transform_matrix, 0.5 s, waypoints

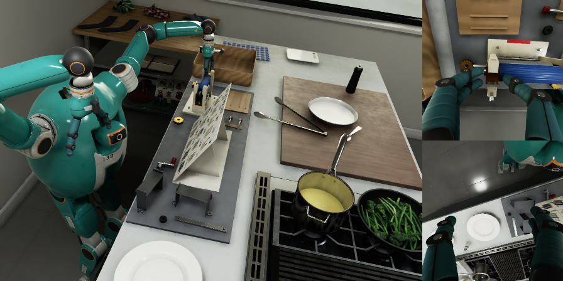R 277 -265 405, 0 0 -100, 0 100 0, 126, tips 0 -75 146, 12 74 147, -12 74 147. L 216 696 176, 9 3 -100, 22 -97 -1, 34, tips 0 27 145, 12 -25 147, -12 -25 146. Base. Camera 882 -884 1078, -28 73 -62, 90 43 10
right matrix: -1.000 0.001 0.002 0.277 0.001 1.000 0.004 -0.265 -0.002 0.004 -1.000 0.405; gripper: 0.126; thumb: 0.000 -0.075 0.146; index: 0.012 0.074 0.147; middle: -0.012 0.074 0.147
left matrix: 0.970 0.223 0.092 0.216 0.222 -0.975 0.030 0.696 0.097 -0.009 -0.995 0.176; gripper: 0.034; thumb: 0.000 0.027 0.145; index: 0.012 -0.025 0.147; middle: -0.012 -0.025 0.146
base: 0.000 0.000 0.000

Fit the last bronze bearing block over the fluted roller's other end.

right matrix: -1.000 0.001 0.002 0.278 0.001 1.000 0.004 -0.265 -0.002 0.004 -1.000 0.405
left matrix: 0.967 0.236 0.092 0.216 0.234 -0.972 0.033 0.695 0.097 -0.011 -0.995 0.226; gripper: 0.035; thumb: 0.000 0.027 0.146; index: 0.012 -0.026 0.147; middle: -0.012 -0.026 0.146
